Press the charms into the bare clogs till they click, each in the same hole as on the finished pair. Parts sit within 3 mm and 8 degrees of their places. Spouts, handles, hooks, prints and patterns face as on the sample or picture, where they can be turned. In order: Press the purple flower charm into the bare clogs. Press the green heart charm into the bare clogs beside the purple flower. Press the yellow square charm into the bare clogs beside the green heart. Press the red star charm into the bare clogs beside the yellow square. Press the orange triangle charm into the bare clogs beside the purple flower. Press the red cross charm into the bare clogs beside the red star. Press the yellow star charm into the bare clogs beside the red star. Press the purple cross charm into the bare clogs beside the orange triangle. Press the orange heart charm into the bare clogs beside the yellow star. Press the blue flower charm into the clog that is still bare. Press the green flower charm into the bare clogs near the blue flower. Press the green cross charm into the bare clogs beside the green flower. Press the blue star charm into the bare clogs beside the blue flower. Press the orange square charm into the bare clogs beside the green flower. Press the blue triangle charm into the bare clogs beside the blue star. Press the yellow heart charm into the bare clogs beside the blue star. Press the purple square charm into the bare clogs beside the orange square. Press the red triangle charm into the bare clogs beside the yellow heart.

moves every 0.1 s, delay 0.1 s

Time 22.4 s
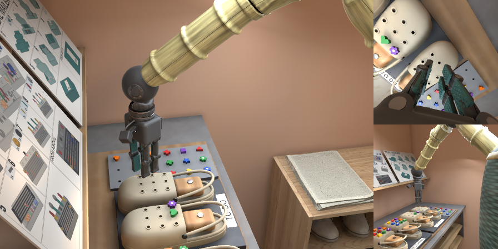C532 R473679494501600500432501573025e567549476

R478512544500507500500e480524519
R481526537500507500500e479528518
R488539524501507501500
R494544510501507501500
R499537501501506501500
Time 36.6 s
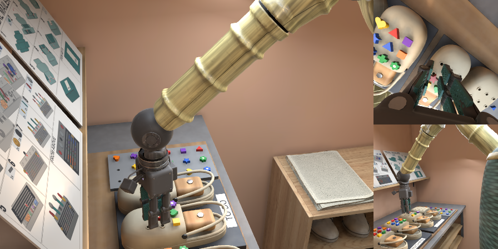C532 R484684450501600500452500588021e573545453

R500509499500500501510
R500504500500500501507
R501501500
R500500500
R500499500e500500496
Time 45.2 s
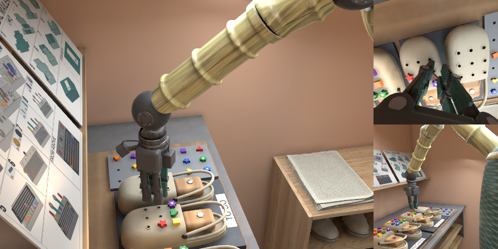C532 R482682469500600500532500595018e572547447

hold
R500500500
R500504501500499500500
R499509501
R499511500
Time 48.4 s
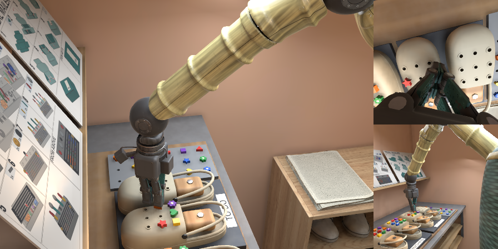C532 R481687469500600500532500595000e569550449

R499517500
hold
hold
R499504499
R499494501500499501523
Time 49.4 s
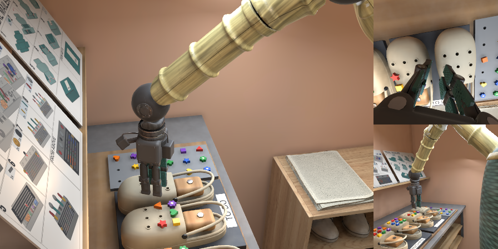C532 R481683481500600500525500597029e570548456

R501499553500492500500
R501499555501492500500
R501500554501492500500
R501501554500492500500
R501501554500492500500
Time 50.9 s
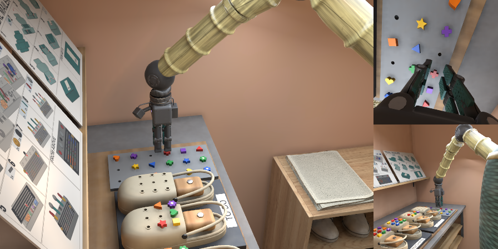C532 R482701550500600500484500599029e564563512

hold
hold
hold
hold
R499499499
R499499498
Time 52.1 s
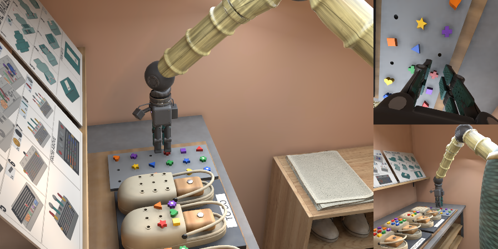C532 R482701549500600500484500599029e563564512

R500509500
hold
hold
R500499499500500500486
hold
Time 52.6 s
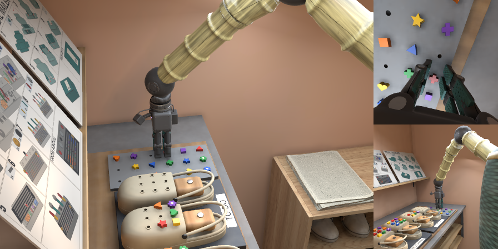C532 R482706550500600500484500599029e562566513

hold
hold
R501498499
R501491499500500500493
R500483499500500500504
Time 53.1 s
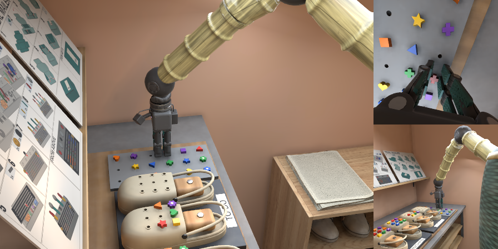C532 R482705549501600500484500599020e562566513

R500479493
R500478485
R500473475
R501467468500499500500
R501466462
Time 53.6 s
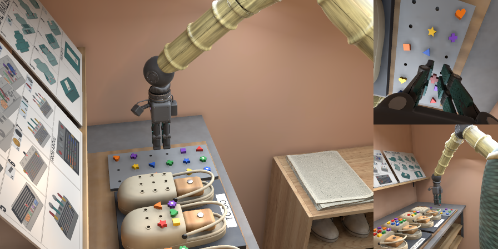C532 R482693542500600500484500599020e566558508

R501469456
R500477452
R499484449
R500491447500499500500
R500496447500499500500
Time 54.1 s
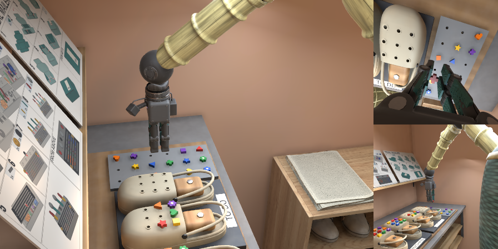C532 R482680517500600500484500599020e571547492

R501499446
R500499446e501496465
R501500446e501497465
R501500446499499500500e502498467
R500501447e501500469
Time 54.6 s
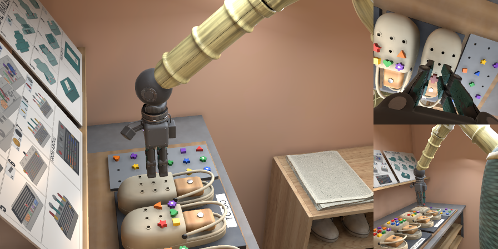C532 R482679488500600501483500598020e572544472

R500503448e501501470
R501505452e500502473
R501505459500499500500
R500505471
R500504480
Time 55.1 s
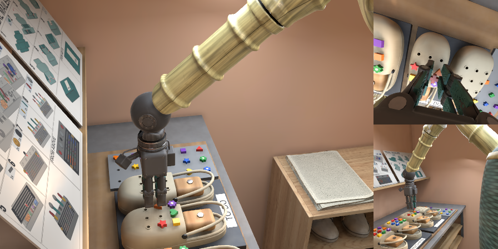C532 R482681463500600501481499598020e573545456

R500502490
hold
hold
hold
hold
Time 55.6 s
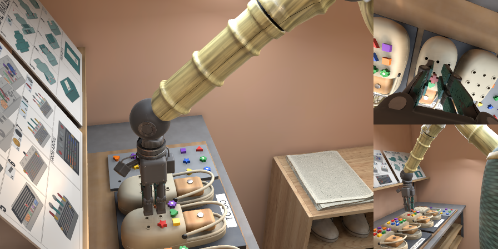C532 R482682459500600500481500598020e572545453

hold
R501500500
R501500501
hold
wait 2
R500505499
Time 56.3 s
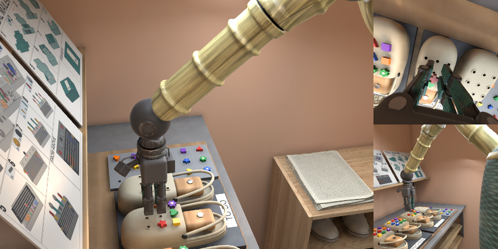C532 R482682459500600500481500598020e572545453

R500509499
R499510499
R499506500500500500510
R500503500500500500507
hold
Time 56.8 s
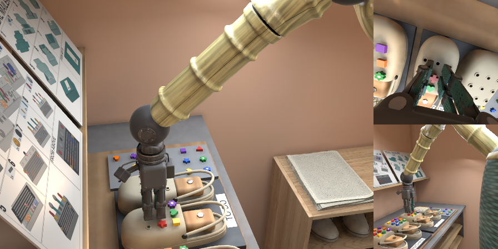C532 R482686459500600500481500598029e571547453

hold
R501499500
R501496500
R500494500
hold
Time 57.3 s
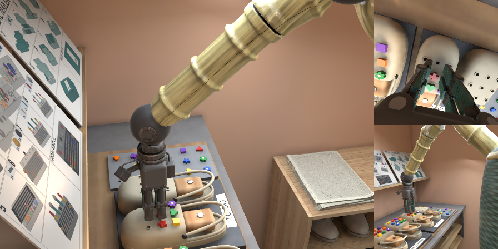C532 R482685459500600500481500598027e571547453

hold
R500500500500500500473
hold
hold
hold
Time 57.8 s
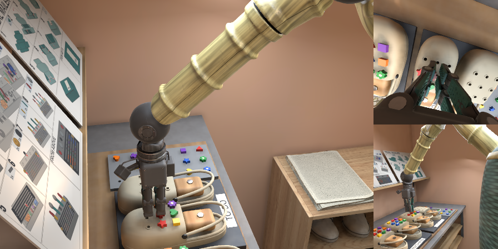C532 R482685459500600500481500598000e571546454

hold
R500503499
R500507499
R500510500
R500511500
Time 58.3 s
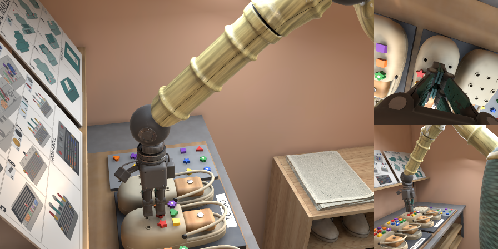C532 R482686459500600500481500598000e570547453

R500513500
R500516500
hold
R500516500
hold
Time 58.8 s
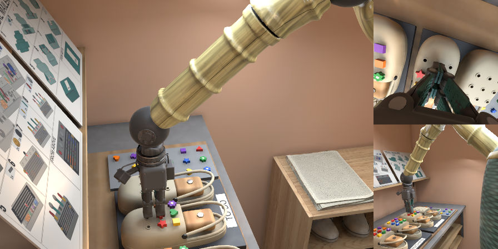C532 R482687459501600500481500598000e569548453

hold
R500504500
R500493503499500501523
R496488514500502501500
R492487528500503501500
R487491541500504500500
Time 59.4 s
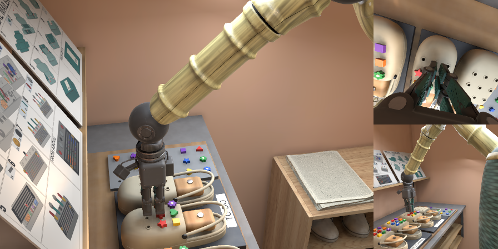C532 R481684462500600500482500598019e571547455

R483494550500505500500
R482497554500506500500
R483497554500506500500e489510527
R483498554500506500500e488512526
R483500554501506500500
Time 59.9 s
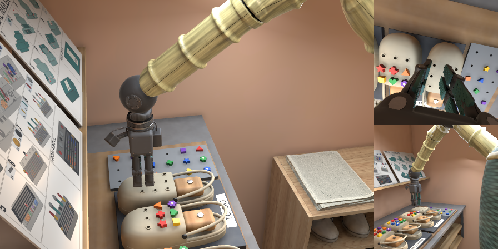C532 R473681488500600500491500600029e566550470

R483502553501505501500
R483506552500505501500
R484514550500506500500
R485523548501506500500
R487532540501506501500
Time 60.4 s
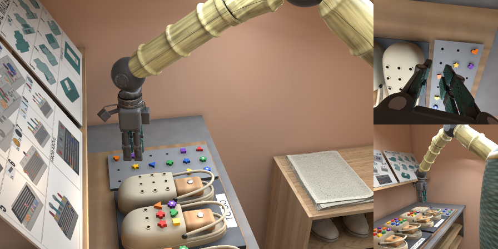C532 R464684516501600499502501600029e559559486

R490536531501505501500
R494532521501504500500
R496523512500503500500
R498511504500502501500
hold
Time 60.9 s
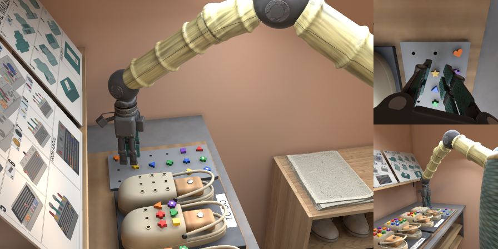C532 R459700532501600500511500599029e551574496

hold
hold
hold
hold
R501507499
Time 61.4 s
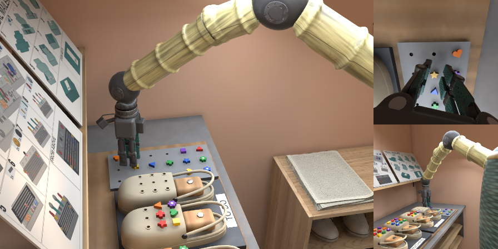C532 R459701532500600500512500599029e551574496

R501513499
R500513499
R500508500
R500503500
hold
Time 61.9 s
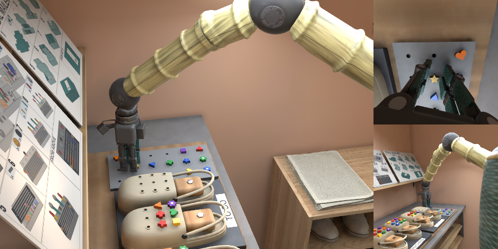C532 R459706532500600500512500599029e549577496

hold
R501500500500500500487
hold
hold
R500499499
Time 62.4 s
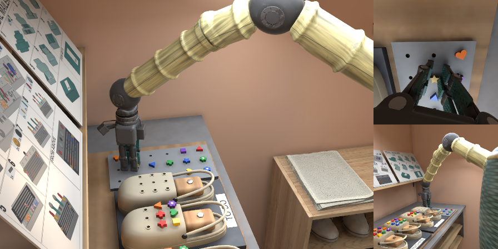C532 R459706532500600500511500599021e549577497

R500498499
R500491499500500500493
R500483499500500500504
R501475494
R503470487
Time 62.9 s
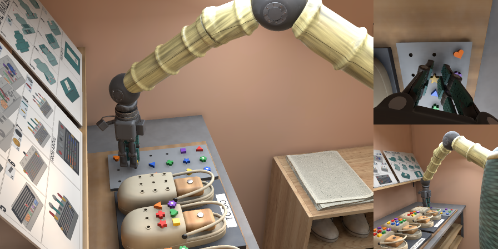C532 R459701532500600500512500599021e550575496

R504463478
R507459470e515472473
R509462462e515473469
R509470455
R510481450
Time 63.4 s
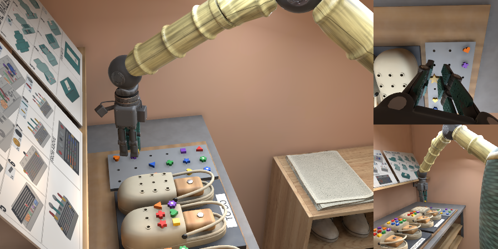C532 R462682516500600500512500599021e558561485

R510490449
R511496446
R511499446
R511500446
R511500447
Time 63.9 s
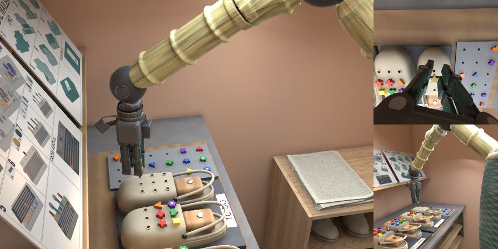C532 R468678488500600500511500599021e564552467

R511502447
R512503447
R511506449e507499466
R510508453e505500476
R507508463e503500492
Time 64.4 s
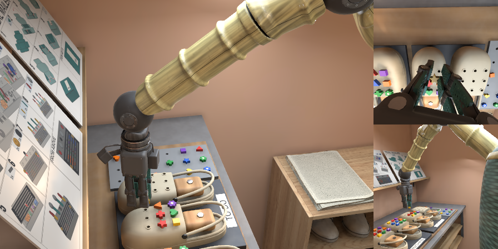C532 R474680460500600500511500599021e569550449

R505506476e501500498
R503503489499501500500e500500499
hold
R500500500500500500500
hold
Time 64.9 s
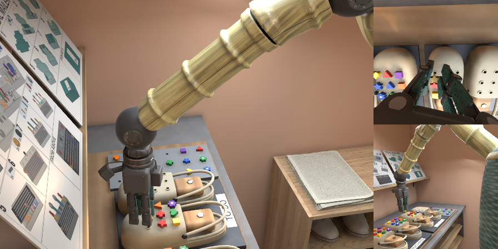C532 R476682451500600500512500599021e569550446

hold
hold
R500504499
R500509500
R500512500
R500510500500500500510
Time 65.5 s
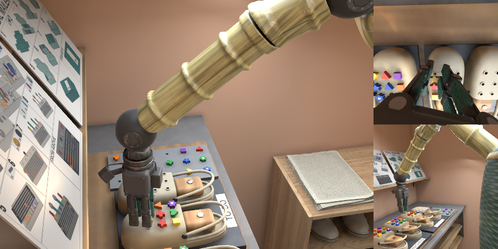C532 R476684451500600500512500599021e569551446

R501506500500500500507
hold
hold
R500498500
R500494500
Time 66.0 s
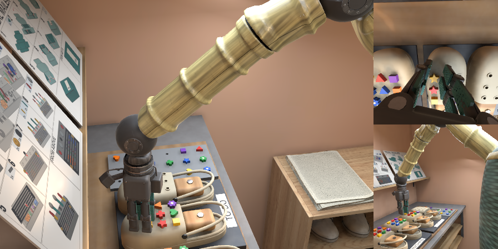C532 R476687451500600500512500599028e567552446

R500491500
R500493499
R500497499
hold
hold
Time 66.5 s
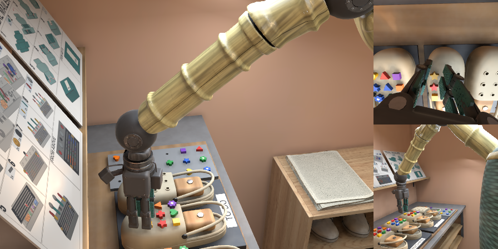C532 R476684451500600500512500599028e568551446

R501500500500500500472
hold
hold
hold
R500500500
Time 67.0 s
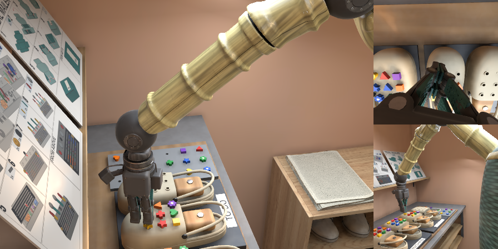C532 R476685451500600500512500599000e569551446

R499503501
R499507501
R500510501
R500511500
R500513500
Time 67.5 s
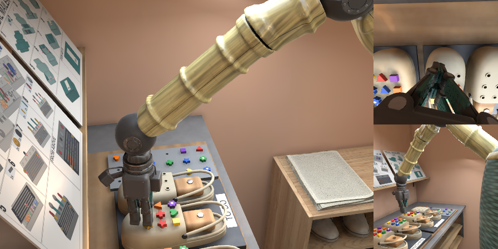C532 R475687451500600500512500599000e567552446

R500516500
R500517500
hold
hold
R501504500
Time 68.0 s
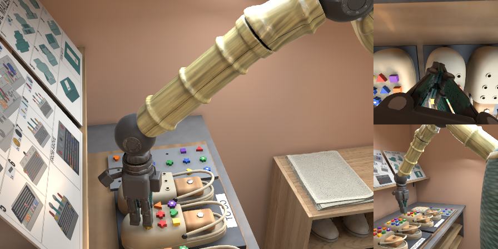C532 R475687451501600500512500599000e566553447

R500493502500500501523
R498489511500498501500
R497488523500495501500
R494493536500492500500
R491496545500491500500
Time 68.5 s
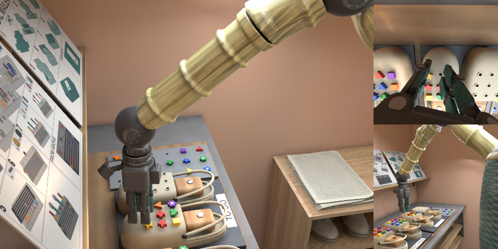C532 R475683456500600500509500600029e568550451

R490498551500491500500
R490498553500490500500
R490499554501490500500
R489500554501491500500
R489501553500491500500
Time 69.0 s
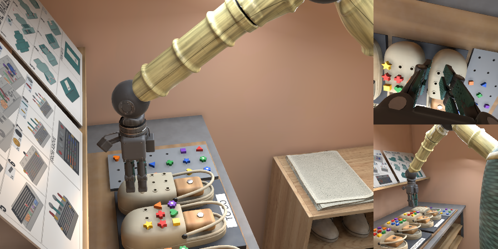C532 R469682483500600500491500600029e564552472

R490500553500491501500
R491500554501490501500
R490501554501490500500
R489507552500491500500e493518534
R490512551500491500500
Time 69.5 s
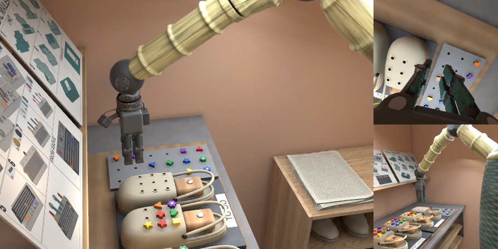C532 R464682512500600500473500596029e562558494

R491520549501491501500
R492525545501491501500
R493529538500490500500
R494528528500491500500
R496522519501493501500
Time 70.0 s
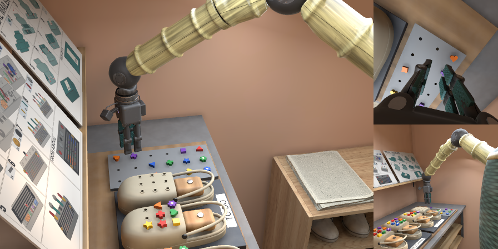C532 R459694538501600499456501590029e557572511

R498514511501495501500
R500506505
hold
R500500499
hold
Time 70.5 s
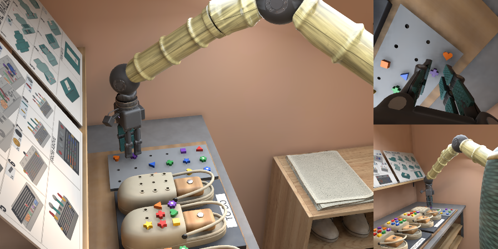C532 R458701544500600500450500586029e555578516

hold
R500499499500499500500
R500503499
R501510499
R501513499
R500510500
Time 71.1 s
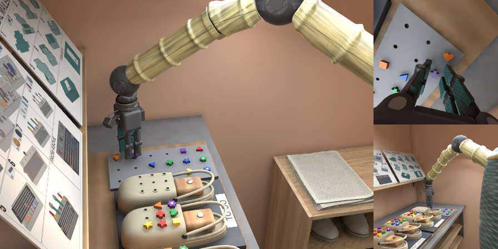C532 R458703544500600500449500586029e554579516

R500505500
hold
hold
R500499499500500500486
hold
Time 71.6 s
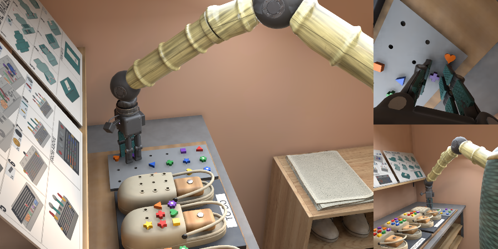C532 R458706544500600500449500586029e554581517

hold
hold
R500498500
R500491500500500500493
R501483498500501500504
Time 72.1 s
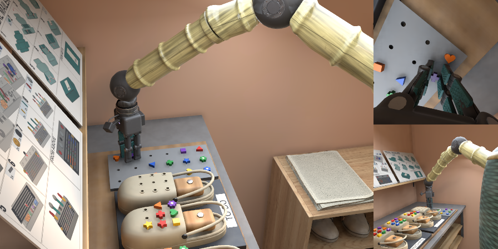C532 R458705544500600500449500586020e554581516

R502479492500502500500
R504477484500503500500
R505472476500504500500
R506466469500505500500
R508465461500506500500
